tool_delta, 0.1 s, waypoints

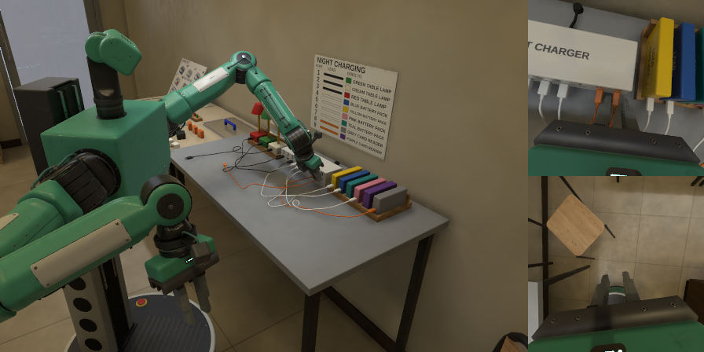R -114 507 486, 19 97 -17, -68 0 -74, 25. L 210 673 1326, 43 86 27, 54 -1 -84, 19. Base. Camera 723, 0 45 89, 100 -1 0

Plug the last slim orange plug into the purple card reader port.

R500500500499500499500 L503495483501500501500 B500500500
